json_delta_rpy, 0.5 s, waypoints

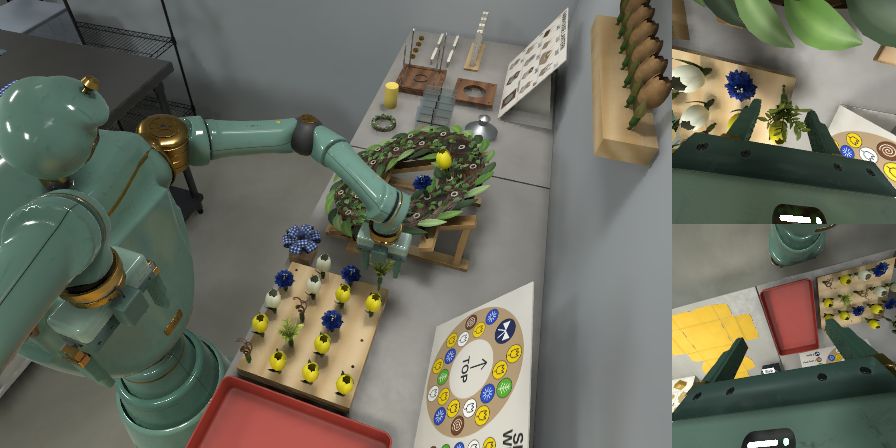R 307 -164 432, 0 0 -100, 0 100 0, 110. L 535 283 114, 0 0 -100, 100 1 0, 62. Base. Camera 662 -338 971, -24 62 -75, 94 35 -1

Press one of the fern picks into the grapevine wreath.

{"left": {"position": {"x": -9.3, "y": 0.9, "z": 196.8}, "rotation": {"roll": 0.2, "pitch": -5.2, "yaw": 0.0}, "grip": 0.52}}
